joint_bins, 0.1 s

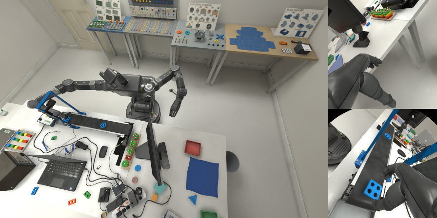R joints -31 104 64 59 130 -107 -87, 462 -545 136, 0 0 -100, 19 98 0, 64, tips 15 7 124, 24 86 125, 7 86 125, -10 40 66, -21 39 59. L joints 105 140 -73 127 124 -69 -39, 247 471 73, 1 0 -100, -91 42 0, 96, tips 15 12 123, 21 -106 124, 4 -106 125, -13 -107 122, -28 -104 102. Torso joints 83. Base. Camera 810 489 1163, -46 -9 -88, -14 99 -3

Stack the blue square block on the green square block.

127 125 127 132 128 133 131 172 128 128 128 128 128 128 128 128 128 128 128 128 128 128 128 128 128 128 128 128 128 128 255 128 128 128 128 128 128 128 128 128 128 128 128 128 128 128 128 128 128 128
